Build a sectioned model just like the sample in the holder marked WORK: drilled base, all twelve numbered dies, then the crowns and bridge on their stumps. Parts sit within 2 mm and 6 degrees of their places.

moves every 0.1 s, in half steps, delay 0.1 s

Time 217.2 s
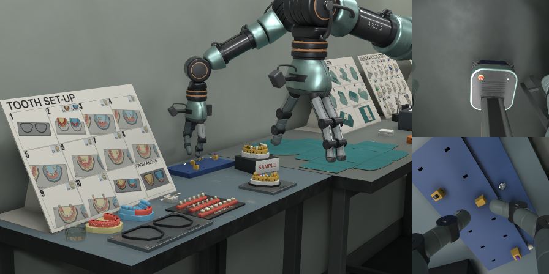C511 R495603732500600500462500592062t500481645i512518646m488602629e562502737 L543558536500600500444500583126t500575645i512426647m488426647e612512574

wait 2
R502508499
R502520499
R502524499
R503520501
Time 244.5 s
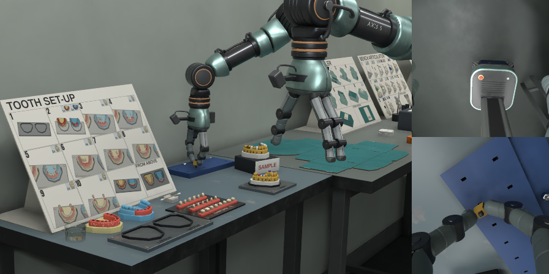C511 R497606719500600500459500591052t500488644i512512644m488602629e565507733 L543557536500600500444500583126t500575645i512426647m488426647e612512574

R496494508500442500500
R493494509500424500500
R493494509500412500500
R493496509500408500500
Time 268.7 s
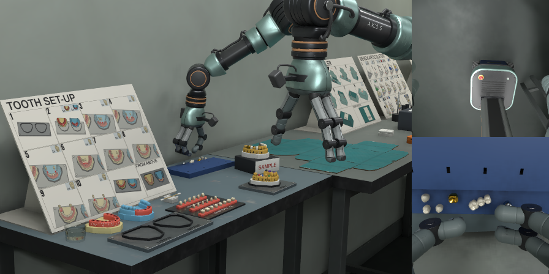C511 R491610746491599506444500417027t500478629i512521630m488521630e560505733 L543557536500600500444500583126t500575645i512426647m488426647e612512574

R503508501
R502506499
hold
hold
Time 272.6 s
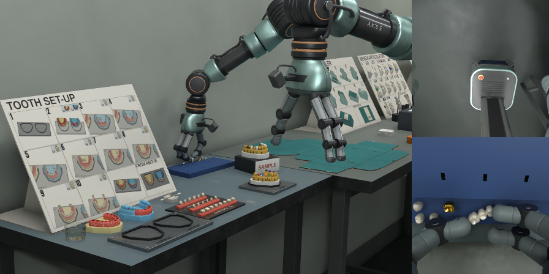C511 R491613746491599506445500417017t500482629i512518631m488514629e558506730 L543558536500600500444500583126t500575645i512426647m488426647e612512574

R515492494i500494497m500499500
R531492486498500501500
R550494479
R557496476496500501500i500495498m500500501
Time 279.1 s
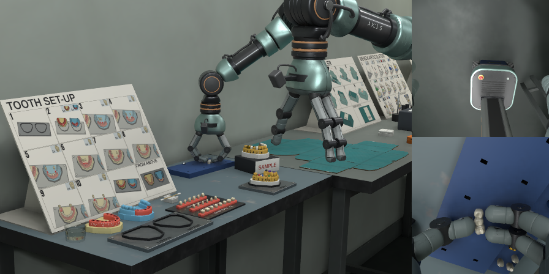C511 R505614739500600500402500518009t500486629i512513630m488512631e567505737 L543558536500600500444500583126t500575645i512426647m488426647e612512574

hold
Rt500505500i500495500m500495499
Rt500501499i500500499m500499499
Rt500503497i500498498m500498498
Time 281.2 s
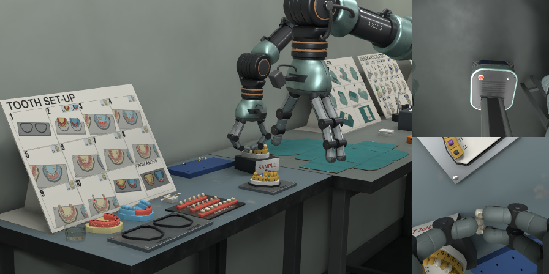C511 R536598704498600499412498453004t500489629i512510630m488510631e586496750 L543558536500600500444500583126t500575645i512426647m488426647e612512574

R561512434498464501500
R548528450498472501500
R528534472500484500500
R514532486
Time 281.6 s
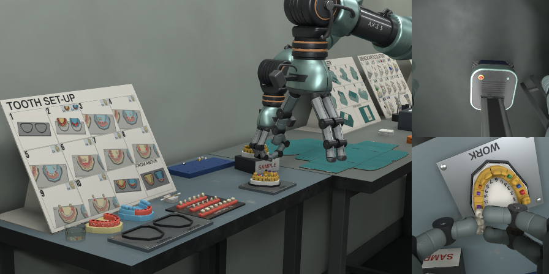C511 R546603694498600498423497436004t500489629i512510630m488510631e600507741 L543558536500600500444500583126t500575645i512426647m488426647e611512574

R505518496500498500500
hold
hold
hold
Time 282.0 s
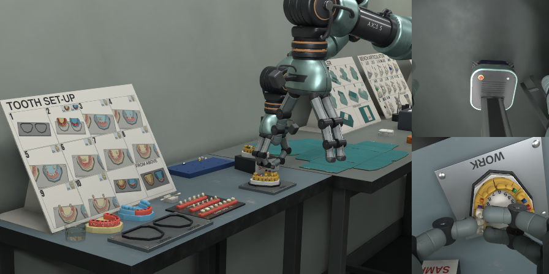C511 R546606693498600498424497435004t500489629i512510630m488510631e601509739 L543557536500600500444500583126t500575645i512426647m488426647e611512574

hold
hold
R502500499500502504500
R500502500498504507500
R503504501
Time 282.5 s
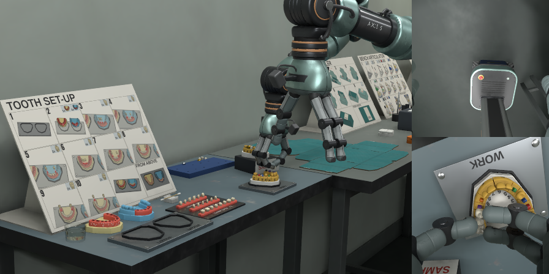C511 R546606693496600498423495436004t500489629i512510630m488510631e602509739 L543558536500600500444500583126t500575645i512426647m488426647e611512574

R503506501499500503500
R502506499
R502506499
R502506499
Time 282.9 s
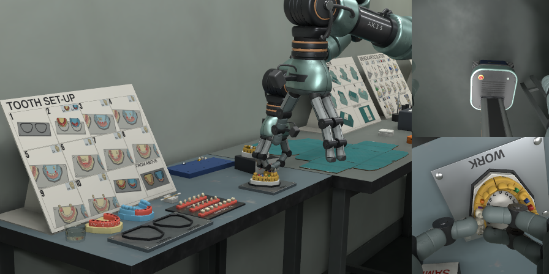C511 R546608693495600498423494436004t500489629i512510630m488510631e603509738 L543558536500600500444500583126t500575645i512426647m488426647e611512574

R502506499
hold
hold
hold
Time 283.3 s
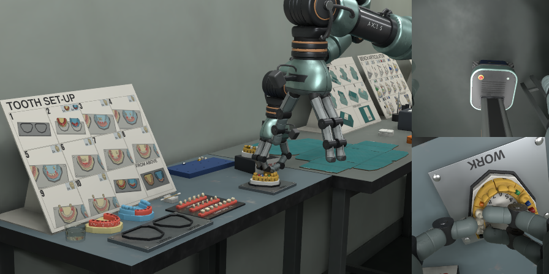C511 R546609693495600497423494436004t500489629i512510630m488510631e603510737 L543558536500600500444500583126t500575645i512426647m488426647e611512574

hold
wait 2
R503498501
hold
hold
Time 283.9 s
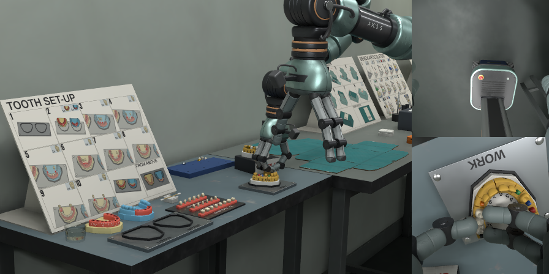C511 R546609693495600498423494436004t500489629i512510630m488510631e603510737 L543558536500600500444500583126t500575645i512426647m488426647e611512574

R503500501t500504498i500497499m500497499
Rt500501500i500499500m500499500
Rt500499500i500501500m500501500
Rt500498500i500502500m500502500
Rt500498500
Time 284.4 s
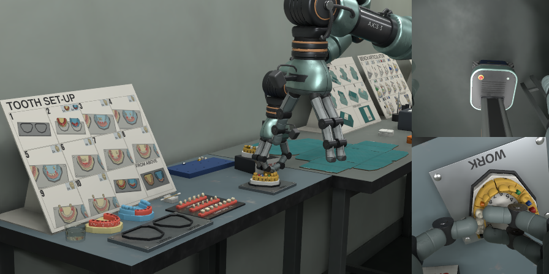C511 R546609693494600498423494436005t500488629i512511630m488510631e603510737 L543558536500600500444500583126t500575645i512426647m488426647e611512574

hold
Ri500501500m500501500
hold
hold
R502482499
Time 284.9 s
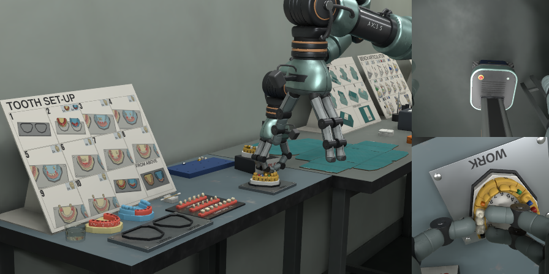C511 R546609693495600498423494436009t500487629i512512631m488512631e603510737 L543558536500600500444500583126t500575645i512426647m488426647e611512574

R500466500
R490456508500502500500
R472456517500504500500
R445466536499506498500
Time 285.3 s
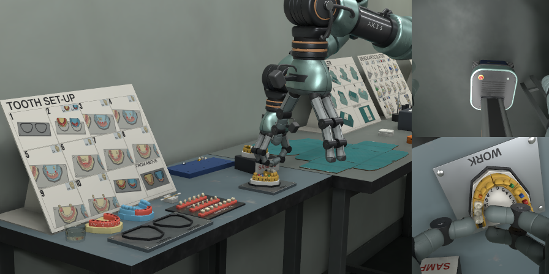C511 R544602694494600498422494437009t500487629i512513631m488512631e598504744 L543557536500600500444500583126t500575645i512426647m488426647e611512574

R419478552501506497500
R403492571501508497500
R397502585501510497500
R401506595501512497500
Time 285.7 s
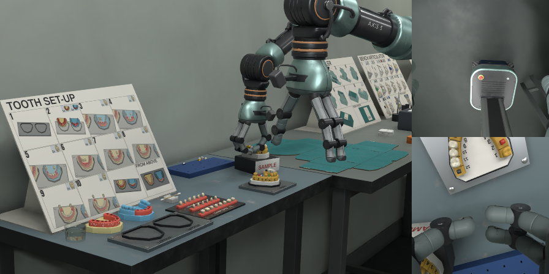C511 R527599707496600498419496441009t500487629i512513631m488512631e579496749 L543558536500600500444500583126t500575645i512426647m488426647e611512574

R409504600502512499500
R420504607502510499500
R428506615501510497500
R438508609501510497500
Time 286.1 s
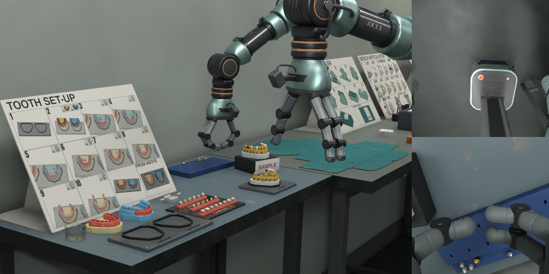C511 R507601729498600499415498448009t500487629i512513631m488512631e568494747 L543557536500600500444500583126t500575645i512426647m488426647e612512574

R450514600502508499500
R466526581502506499500
R480538561502506499500
R493542533
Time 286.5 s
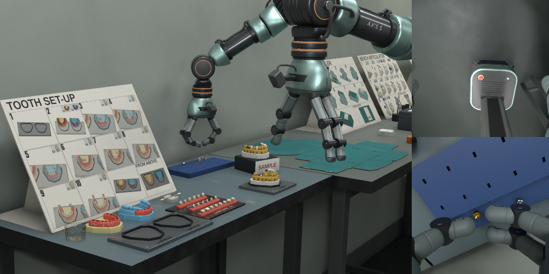C511 R497605749500600499412500453009t500487629i512513631m488512631e560501737 L543558536500600500444500583126t500575645i512426647m488426647e612512574

R500538513
R503522503
hold
R504500500
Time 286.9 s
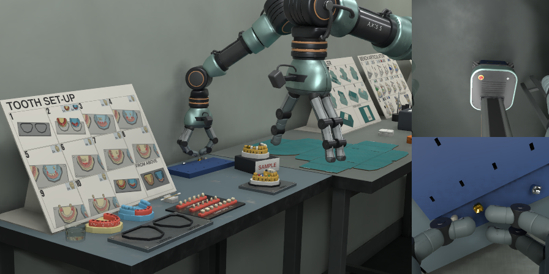C511 R496612752500600500411500454009t500487629i512513631m488512631e555504730 L543558536500600500444500583126t500575645i512426647m488426647e612512574

hold
hold
hold
hold
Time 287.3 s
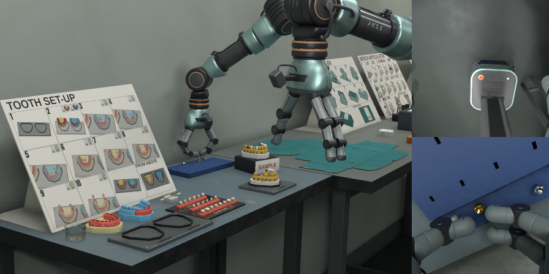C511 R496612752500600500411500454009t500487629i512513631m488512631e555504730 L543558536500600500444500583126t500575645i512426647m488426647e612512574

R503496497
hold
R504494499
hold
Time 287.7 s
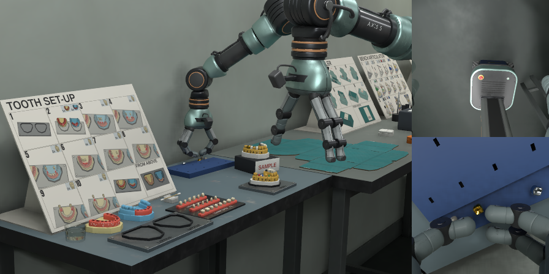C511 R496612751500600500411500454009t500487629i512513631m488512631e556504730 L543558536500600500444500583126t500575645i512426647m488426647e612512574

hold
hold
R504504499
R504510499
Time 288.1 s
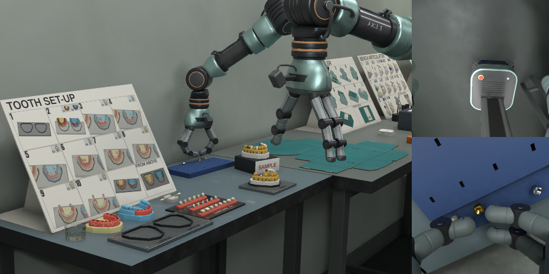C511 R497612751500600500411500454009t500487629i512513631m488512631e555504730 L543558536500600500444500583126t500575645i512426647m488426647e612512574

R504512499
R502508499
R504506499
hold
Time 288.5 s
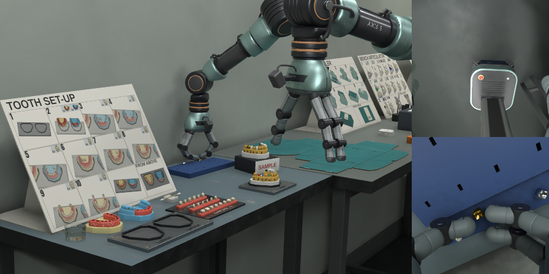C511 R496615751500600500411500454009t500487629i512513631m488512631e552505726 L543558536500600500444500583126t500575645i512426647m488426647e612512574

R504500499
hold
hold
hold
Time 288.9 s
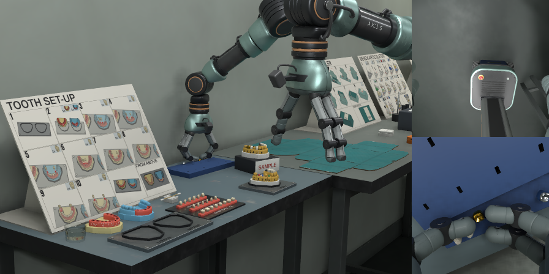C511 R497616751500600500411500454008t500487629i512512631m488512631e552505725 L543558536500600500444500583126t500575645i512426647m488426647e612512574

Ri500498501
hold
Ri500497501
Ri500497500
Ri500496499
Ri500496499
Ri500496499
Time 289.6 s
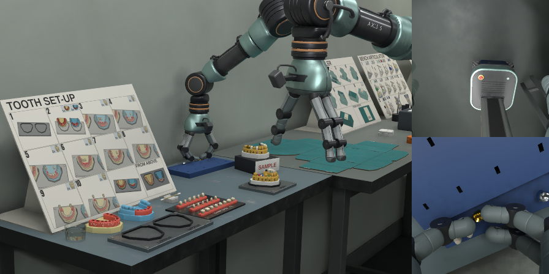C511 R497616751500600500411500454007t500486630i512508631m488512631e552505725 L543558536500600500444500583126t500575645i512426647m488426647e612512574

Ri500496499
hold
hold
R503486501
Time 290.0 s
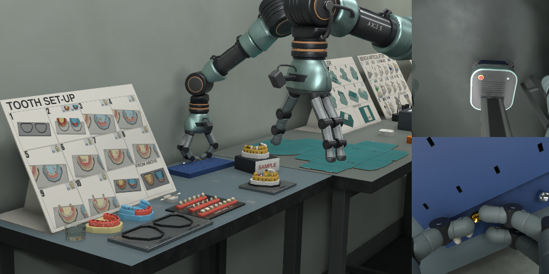C511 R497616751500600500411500454007t500486630i512507631m488512631e552505725 L543558536500600500444500583126t500575645i512426647m488426647e612512574

R504476500
R506478500
R507486497
R514490497
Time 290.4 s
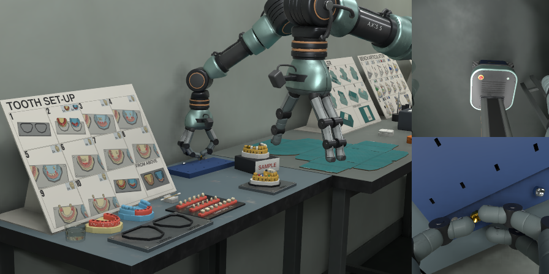C511 R497612751500600500411500454007t500485630i512506631m488512631e556504731 L543557536500600500444500583126t500575645i512426647m488426647e612512574

R526492495498500501500
R538496492
R544498492
R536500493498500501500
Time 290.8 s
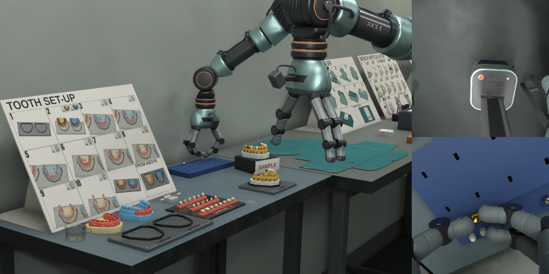C511 R504612750500600500411500454007t500485630i512506631m488512631e564502738 L543558536500600500444500583126t500575645i512426647m488426647e612512574

R520500497
R507502497
R504506499
hold
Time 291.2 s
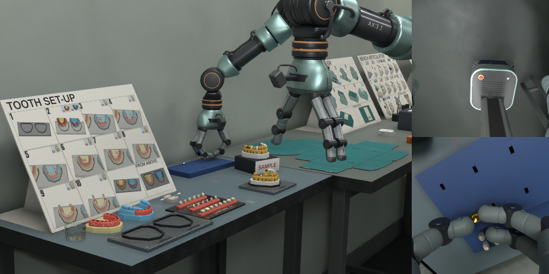C511 R506613750500600499411499454007t500485630i512506631m488512631e566502739 L543558536500600500444500583126t500575645i512426647m488426647e612512574

R502502499
hold
hold
hold
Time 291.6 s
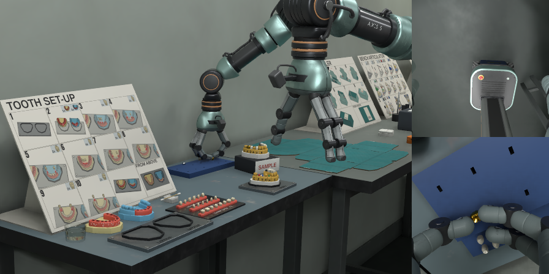C511 R506614750500600499411499454007t500485630i512506631m488512631e565503738 L543557536500600500444500583126t500575645i512426647m488426647e612512574

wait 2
R504498500i500498499
R507498502t500501500i500499500
Rt500499500i500501500m500501500
Rt500498500i500502500m500502500
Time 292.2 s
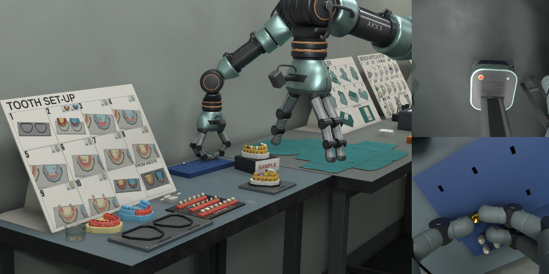C511 R506614750500600499411499454007t500486630i512506632m488512631e566503738 L543558536500600500444500583126t500575645i512426647m488426647e612512574

Rm500501500
Rt500501500i500506500
R502494499m500499500
R503484501i500504499
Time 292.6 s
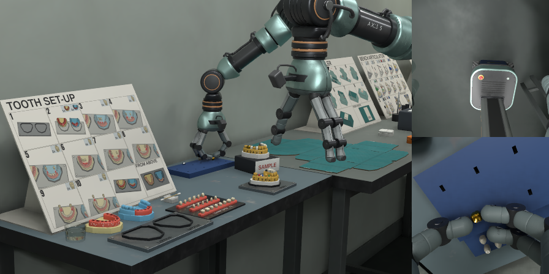C511 R506614750500600499411499454010t500485630i512511631m488513631e566503739 L543558536500600500444500583126t500575645i512426647m488426647e612512574

R504476500501502502500t500501499
R506480498501510502500
R503488497500522500500
R502494495499544498500
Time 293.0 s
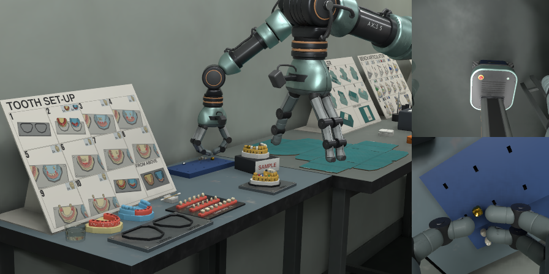C511 R506610750499600499408499461010t500486629i512513630m488513631e567500742 L543557536500600500444500583126t500575645i512426647m488426647e612512574

R501496491500562500500
R503496490500576500500
R504496492500580500500
R504496494500570500500
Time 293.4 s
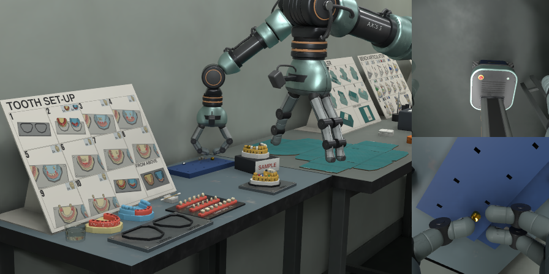C511 R506610748499600500401500512010t500486629i512513630m488513631e567500742 L543558536500600500444500583126t500575645i512426647m488426647e612512574

R504496494500556500500
R502498495500534500500
R501498497500518500500
hold
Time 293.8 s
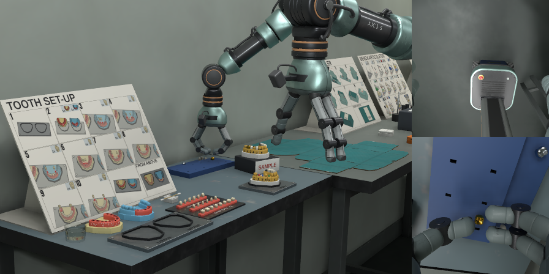C511 R506610747500600500408500539010t500486629i512513630m488513631e567500742 L543558536500600500444500583126t500575645i512426647m488426647e612512574

R504498499
hold
hold
R503504501
R503510503
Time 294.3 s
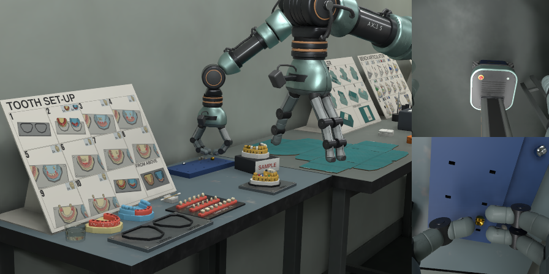C511 R506610747500600500408500540010t500486629i512513630m488513631e567500742 L543557536500600500444500583126t500575645i512426647m488426647e612512574

R503512501
R502510499
R504506499
R504502499
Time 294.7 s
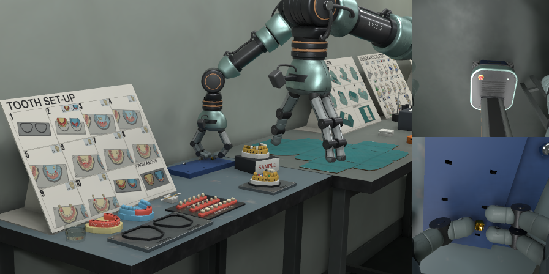C511 R506613747500600500408500540010t500486629i512513630m488513631e567503739 L543558536500600500444500583126t500575645i512426647m488426647e612512574

hold
R503498501
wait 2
Rm500498501
hold
Rm500497500
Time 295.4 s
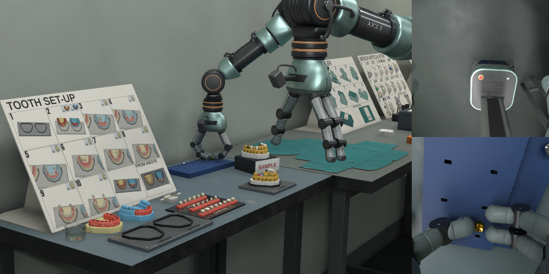C511 R506614748500600500408500540009t500486629i512513630m488511632e567503739 L543558536500600500444500583126t500575645i512426647m488426647e612512574

Rm500496499
hold
Rm500496499
Rm500496499
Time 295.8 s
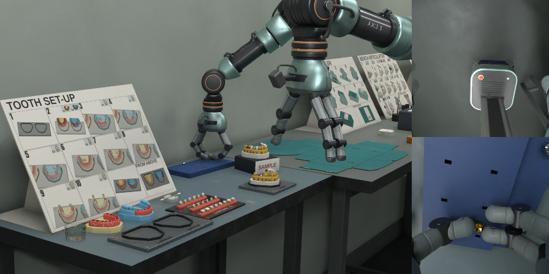C511 R506614748500600500408500540007t500486629i512513630m488508631e567503739 L543558536500600500444500583126t500575645i512426647m488426647e612512574

hold
Rm500496498
Rt500501500
Rm500497499
